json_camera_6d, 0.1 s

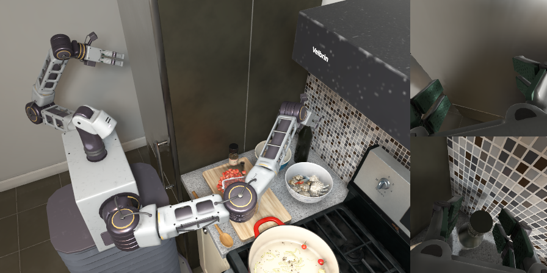R 436 -74 1449, 52 7 85, 76 42 -50, 66. L -380 -330 1471, 69 3 72, 69 25 -67, 112. Camera 1192, -3 -73 -68
{"right": {"position": [0.436, -0.074, 1.449], "rotation": [0.392, -0.904, -0.169, 0.757, 0.422, -0.499], "gripper": 0.066}, "left": {"position": [-0.380, -0.330, 1.471], "rotation": [0.201, -0.968, -0.154, 0.694, 0.251, -0.675], "gripper": 0.112}}

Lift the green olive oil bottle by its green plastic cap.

{"right": {"position": [0.435, -0.074, 1.449], "rotation": [0.392, -0.904, -0.170, 0.757, 0.422, -0.499], "gripper": 0.026}, "left": {"position": [-0.380, -0.330, 1.472], "rotation": [0.200, -0.967, -0.155, 0.694, 0.251, -0.675], "gripper": 0.112}}
